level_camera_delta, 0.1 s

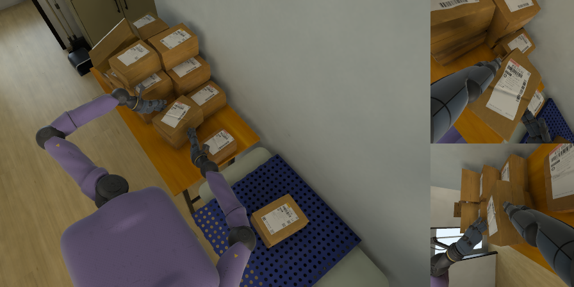R -188 985 616, -88 -24 41, 20 60 78, 26, tips 52 88 63, 26 129 85, 7 129 85. L -251 976 727, 83 38 -40, 0 -72 -69, 26, tips 51 -88 63, 26 -130 85, 7 -130 85. Camera 1198, -3 86 51, 100 4 0

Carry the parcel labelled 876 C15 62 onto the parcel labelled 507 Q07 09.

R499501501500500500499t500500500i500500500m500500500 L510504490500500500499t500500500i500501500m500501500
